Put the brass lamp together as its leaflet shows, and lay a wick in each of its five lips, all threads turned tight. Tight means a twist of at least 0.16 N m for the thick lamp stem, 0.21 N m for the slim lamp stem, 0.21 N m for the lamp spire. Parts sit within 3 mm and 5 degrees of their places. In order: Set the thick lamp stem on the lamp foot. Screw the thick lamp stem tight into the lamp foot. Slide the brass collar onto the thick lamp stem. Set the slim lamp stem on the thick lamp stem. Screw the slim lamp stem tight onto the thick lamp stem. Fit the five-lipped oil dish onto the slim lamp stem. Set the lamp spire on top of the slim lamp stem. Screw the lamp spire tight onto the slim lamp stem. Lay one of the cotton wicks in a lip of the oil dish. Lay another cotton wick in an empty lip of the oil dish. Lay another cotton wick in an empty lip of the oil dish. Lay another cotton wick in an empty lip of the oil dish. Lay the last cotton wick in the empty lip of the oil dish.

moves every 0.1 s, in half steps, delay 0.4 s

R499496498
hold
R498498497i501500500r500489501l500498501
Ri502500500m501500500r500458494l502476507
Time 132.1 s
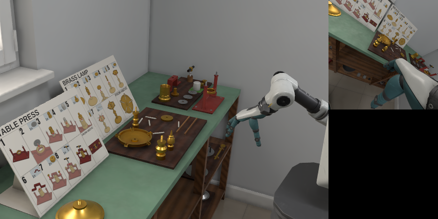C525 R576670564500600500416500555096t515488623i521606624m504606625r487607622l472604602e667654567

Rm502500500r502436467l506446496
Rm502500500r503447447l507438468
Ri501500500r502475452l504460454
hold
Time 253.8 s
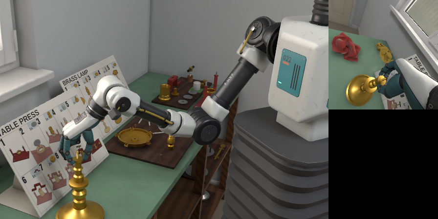C525 R441657498500600499404500471023t515528624i525566626m507566625r490540560l479540555e533641527

R503498496502608499500r499501499l500501498
R501496497502600499500
R501496497502586499500
R502496499502560499500t504512497r500502499
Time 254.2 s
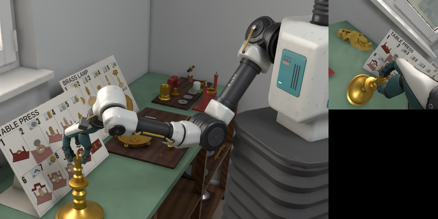C525 R441657497500600499413500550023t515528624i524566626m507566625r490541557l479541552e535637511

R503496501500528500500
hold
hold
R500496500499498498500t503510498i499494499m500496499
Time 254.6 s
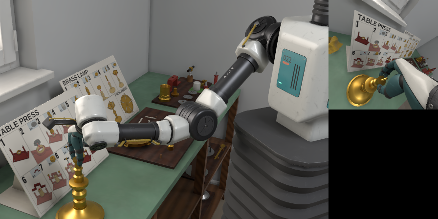C525 R441657497499600500465500594023t514528624i524565626m507566625r490542556l478542551e525625503

R497496499499494498500t501503499i499498499m500499499
R499496498499484498500t500499500i500501500m500501500
R499496498500470500500t500497500i500504500m500504500
R501496497500450500500t500497500i500504500m500504500
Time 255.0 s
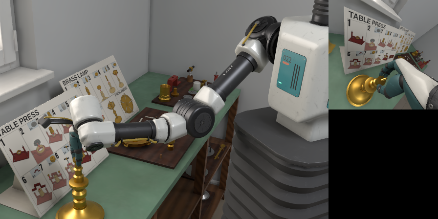C525 R441657497499600500471500596023t516527624i524565626m507566625r490543556l478542551e523622502

R505498497500430500500
R506498499500412500500i500503500m500501500r500500501
R507498501500398500500r500499502l500499501
R505496502500392500500i500501500r500498506l501498505
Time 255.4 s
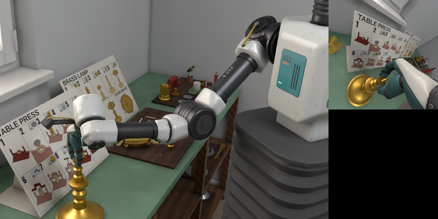C525 R440657497500600500455500590028t515524624i524567626m507568625r490543556l478542551e524624503

R504496500501390502500r500499504l500498504
R502496499499390503500r500498507l501499506
R502498499498390501500t500501500l500499504
R503498501499390498500i500499500r500499504l501500504
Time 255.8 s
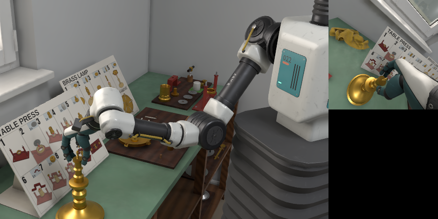C525 R441658497501600500409501541032t515523624i524571626m507570625r490543557l478541551e533636509

R504496500500390500500r500500502l500500502
R503494501500392500500
R503496501499390498500r500500501l500500501
R501496502499390498500
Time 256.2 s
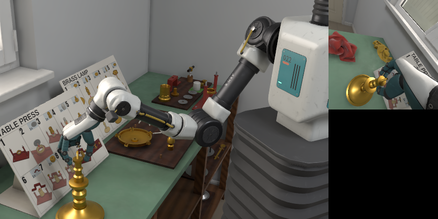C525 R441658497500600500408500462032t515523624i524571626m507570625r490540564l479539558e534641525

R501496502499392498500
R502494499499406498500
R502494499499424498500
R504494500499456498500
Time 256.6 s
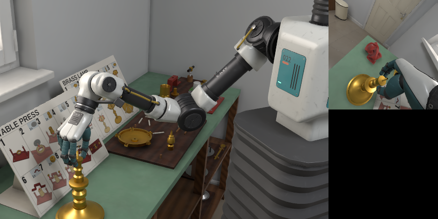C525 R441658498500600501465501406031t515524624i524570626m507570625r490540566l478539559e522635538

hold
hold
hold
hold
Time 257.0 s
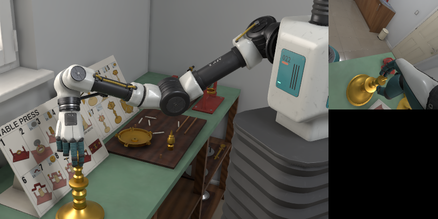C525 R440658498500600500527500404031t515524624i524570626m507570625r490540566l478539560e509620533

hold
hold
R502498499
hold
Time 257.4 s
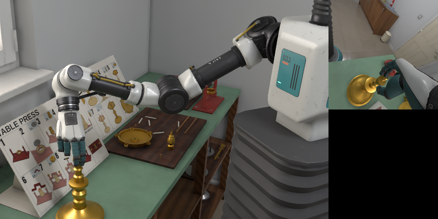C525 R441657498501600500529500404031t515524624i524570626m507570625r490540566l478539560e507618532

hold
R503496498
hold
R503496498501502502500t500505500i500494500m500495500
R504494500501506502500
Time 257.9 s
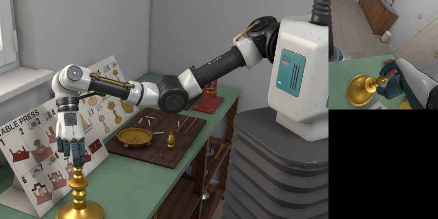C525 R440658498501600500529500404031t515524624i524570626m507570625r490540566l478539560e507618532

R504494500500514500500t500505500i500494500m500495500
R504496500500526500500t500501500i499498500m500499500
R504496500500544500500t501506499i499496499m500498499r500500499l500500499
R504496500500560500500t502512497i499494498m499496498r500500497l501500497
R503496501500578500500t502514496i499493497m499494497
R503498501501596502500i499493498r500500497
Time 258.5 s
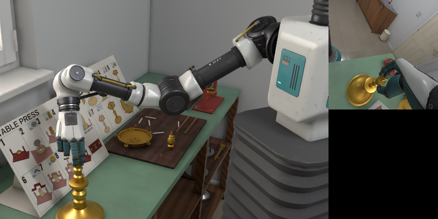C525 R441657498500600500524500403025t515526625i524566626m507567626r490540566l478539560e508620533

R503496498501606502500t502513497i498491498m500492498r500500497l501500498
R505496497498608501500m500493498l501500498
R503496498498608501500r500500497l500500498
R503496498500608500500r500500497l500500498
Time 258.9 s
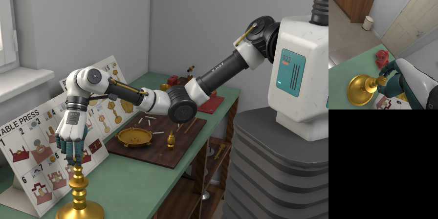C525 R441657498501600500481500402023t514528624i524566626m506567625r490540564l479539557e517630538

R503496498502610499500
R503498498502608499500r500501497l500501498
R503498498502608499500
R503496498503610498500
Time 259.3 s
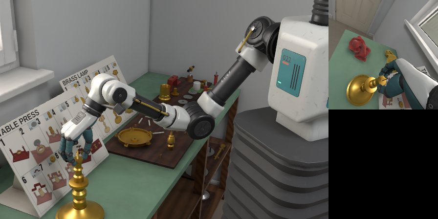C525 R441658498500600499417499444023t514528624i524566626m506566625r490540561l479539555e530641532

R503496498503608498500r499501499l500501499
R503496496502608499500
R503496498500600500500
R503496498500586500500r500501499l500501499
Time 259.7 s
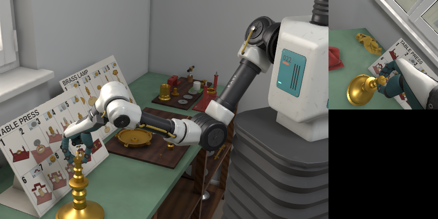C525 R441658497500600499402500522023t514528624i524566626m506566625r490541558l479540553e536640515

R503496498502560499500
R504496500502528499500
hold
hold
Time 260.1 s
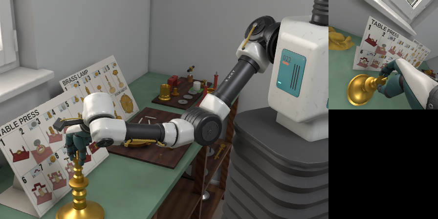C525 R441658497500600499446500584023t514528624i524566626m506566625r490541557l478541552e528628504

R504496500500498500500t502510497i499493498m500495498r500501500
R504496500498494501500t500503499i500498499m500498499
R504496500498484501500t500499500i500501500m500501500r500499500
R504494500500470500500t499497500i500503500m500504500r500499500
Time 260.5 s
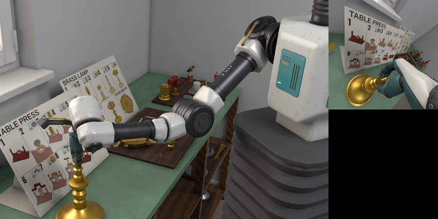C525 R441658497500600500471500596023t515528624i524566626m506566625r490542556l478542551e522622502

R502496499500450500500t499496500i499504500m500505500
R502496499500432500500
R503498501500412500500i500503500m500501500
R503498501500398500500r500498503l500499501
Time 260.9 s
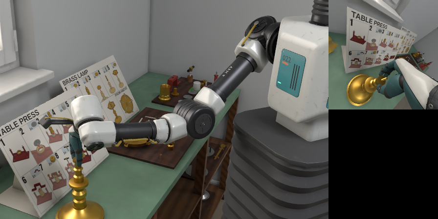C525 R441658497500600500466500594025t515527624i525567626m506566625r490543556l478542551e524624502

R503496501501392502500i500500499r500499506l501498505
R503496501499392503500l500498504
R503496501500390500500t501500500r500500504l501498506
R502496499500390500500
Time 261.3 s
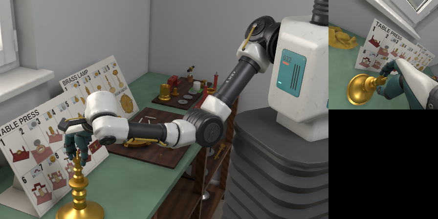C525 R441658497501600500425501567033t514523624i524571626m506571625r490542556l478542551e532633507

R502496499500388500500r500500502l501499504
R502496499500388500500r500500502
R503496501499388498500r500500502l500500501
R503496501499388498500r500500502
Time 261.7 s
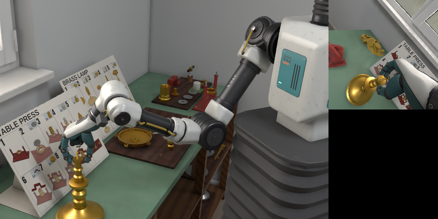C525 R441658498500600500400500493032t515523624i524570625m506570625r490541562l478540556e535641520

R501496502497390499500
R500496500497394499500
R502494499499406498500
R503494498499424498500
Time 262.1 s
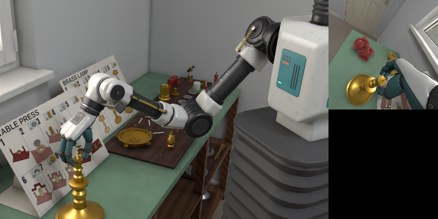C525 R441658498500600501438501422032t515523624i524570625m506570625r490540565l479539559e526638536

R506494499500456500500
R504494500500486500500
hold
hold
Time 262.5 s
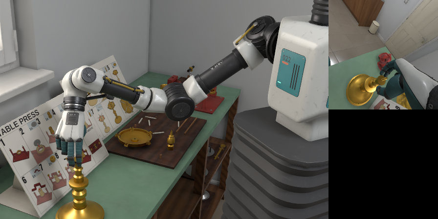C525 R440658498500600500510500401032t515523624i524570625m506570625r490540566l479539559e511624535

hold
hold
R503498498500504500500t500505500i500496500m501496500
R502498499501510502500
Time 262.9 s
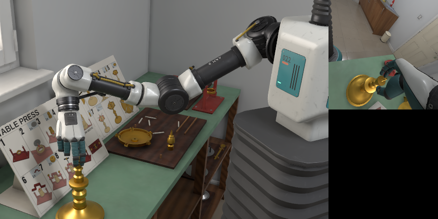C525 R441657498500600499529499404032t515523624i524570625m506570625r490540566l479539559e507618532

R503498501501522502500t500505500m500495500
R504496500500534500500t500502500m500495500
R504496500500550500500t500504499m500499499
R503498501500568500500t501509497i499497499m500497498r500500498l500501498
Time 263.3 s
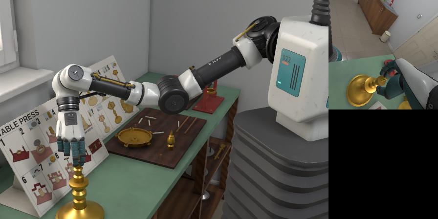C525 R441658498500600500527500404029t515525624i524569625m506569625r490540566l479539559e508618532

R504498500500588500500t501510497r500500497l501500497
R505496497500600500500t502510497i499496499m499495498l501501497
R505496497500608500500t502510498i499494499r500500497l501501497
R504496495500610500500m500494498r500500497
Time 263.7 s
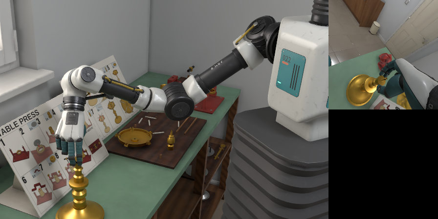C525 R440658498500600500497500400025t515527625i524567625m507567625r490540566l479539559e512625536

R503496496500608500500t503510498l500500498
R503496496502608499500t503511497m500494498r500500497l500500498
R503496496503610501500t503512497l500500498
R503498496503610501500
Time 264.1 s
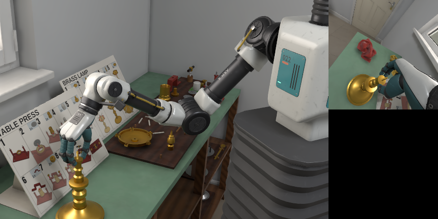C525 R441658498500600500429500429024t514529624i524568625m506567625r490540562l479540556e526638537

R503496496502610499500r500501498l500501498
R503496496502610499500
R501496497502610499500
R501496497502602499500i499494498r499501499l500501499
